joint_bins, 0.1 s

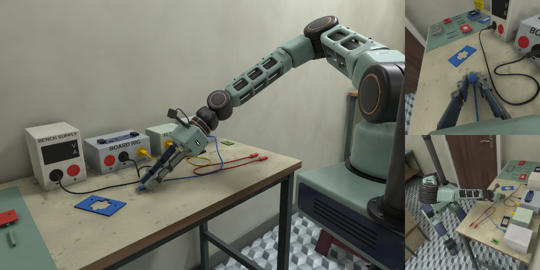R joints 29 70 65 119 -31 12 122, 398 379 23, -6 79 -61, 100 8 0, 24. Torso joints 261. Camera -280 525 340, 88 -39 -28, -42 -91 -4

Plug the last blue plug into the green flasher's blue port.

128 128 128 128 128 128 128 0 128
